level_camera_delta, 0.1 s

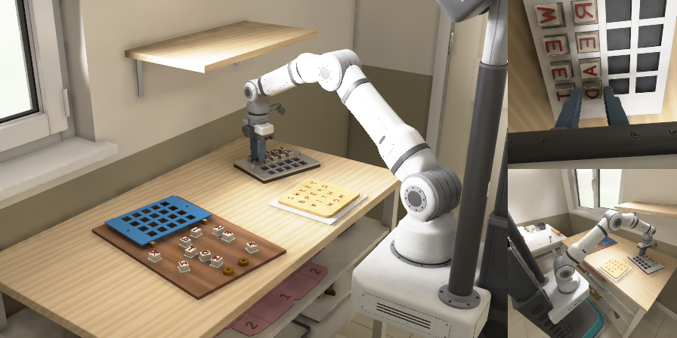R 11 789 1910, 0 100 0, 58 0 -82, 29. Base. Camera 834, 0 40 92, 100 0 0

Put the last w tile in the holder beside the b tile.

R499487476500500500500
